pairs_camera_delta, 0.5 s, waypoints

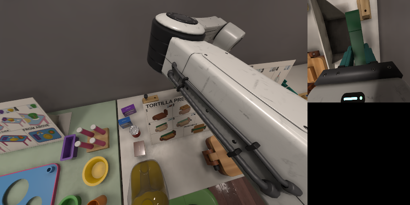R 205 -123 559, -36 54 76, -26 -84 47, 34. Base. Camera 681, 0 -49 -87

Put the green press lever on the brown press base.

position x=+28 y=-2 z=-104 rotation rx=-5.3 ry=+14.7 rz=+13.4 grip=-34 | base forward=+0 left=+0 turn_left=+0.0
